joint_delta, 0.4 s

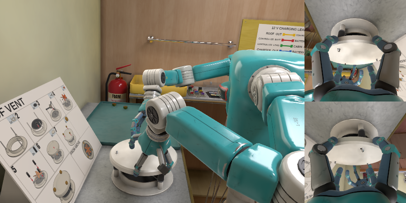R joints 80 1 -62 73 -100 67 116, 375 215 108, -11 53 -84, -80 45 39, 106, tips 0 -59 123, 59 0 123, 0 60 123, -60 0 123. L joints -9 76 11 133 -89 70 112, 330 344 108, 27 -44 -85, 29 88 -37, 104, tips 0 58 124, 58 0 123, 0 -59 123, -59 0 123. Torso joints 387. Base. Camera 169 913 454, 26 -92 -29, -95 -29 6

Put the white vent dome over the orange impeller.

R490507503509499500494495t500504501i500500500m500500500r500500500 L482494513497501497486501t500501500i495500501m500500500r500500500 T499 B500500500
